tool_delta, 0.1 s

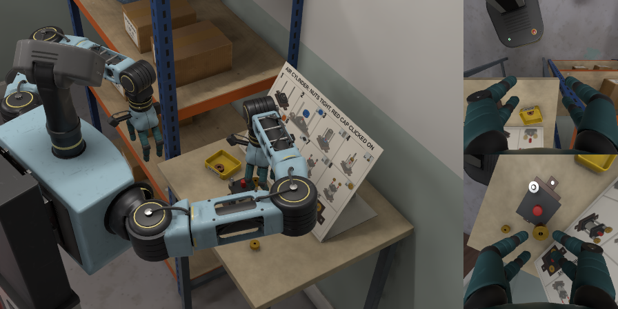R 87 1119 1070, 7 100 -3, 39 0 92, 35, tips 18 -26 131, 19 25 131, -19 25 131, -19 -25 131. L -221 1096 1177, 0 100 0, -49 0 87, 72, tips 19 44 131, 19 -44 131, -19 -44 131, -19 44 131. Base. Camera 1255, 0 69 72, 100 -1 0

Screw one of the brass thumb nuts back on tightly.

R504511499494499424499t500500500i500501500m500500500r500500500 L500500500500500500499t500500500i500500500m500500500r500501500 B500500500
